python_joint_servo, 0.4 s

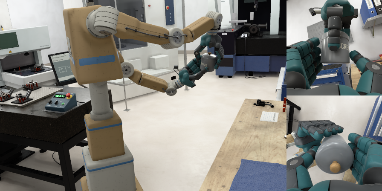R joints 70 -1 42 -154 99 -124, 688 24 218, 3 30 -95, 85 -52 -13, 76, tips 0 -53 180, 43 49 184, 14 49 184, -14 49 184, -43 49 184. L joints 28 -1 39 154 -65 -75, 676 43 187, 66 -51 55, -48 -85 -21, 83, tips 0 59 180, 43 -50 184, 14 -50 184, -14 -50 184, -43 -50 184. Torso joints 668. Camera -207 -1529 583, 28 91 -30, 95 -31 -8
right.servo_j([1.215, -0.011, 0.741, -2.681, 1.728, -2.161])
right.gripper.move(0.076)
right.move_thumb(0.000, -0.053, 0.180)
right.move_index(0.043, 0.049, 0.184)
right.move_middle(0.014, 0.049, 0.184)
right.move_ring(-0.014, 0.049, 0.184)
right.move_little(-0.043, 0.049, 0.184)
left.servo_j([0.480, -0.025, 0.684, 2.683, -1.133, -1.309])
left.gripper.move(0.083)
left.move_thumb(0.000, 0.059, 0.180)
left.move_index(0.043, -0.050, 0.184)
left.move_middle(0.014, -0.050, 0.184)
left.move_ring(-0.014, -0.050, 0.184)
left.move_little(-0.043, -0.050, 0.184)
torso.move(0.668)

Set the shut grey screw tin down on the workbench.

right.servo_j([1.203, 0.008, 0.763, -2.669, 1.735, -2.153])
right.gripper.move(0.062)
right.move_thumb(0.000, -0.034, 0.178)
right.move_index(0.043, 0.039, 0.183)
right.move_middle(0.014, 0.040, 0.183)
right.move_ring(-0.014, 0.039, 0.183)
right.move_little(-0.043, 0.039, 0.183)
left.servo_j([0.364, 0.008, 0.728, 2.672, -1.211, -1.294])
left.gripper.move(0.120)
left.move_thumb(0.000, 0.077, 0.180)
left.move_index(0.043, -0.071, 0.184)
left.move_middle(0.014, -0.071, 0.184)
left.move_ring(-0.014, -0.071, 0.184)
left.move_little(-0.043, -0.071, 0.184)
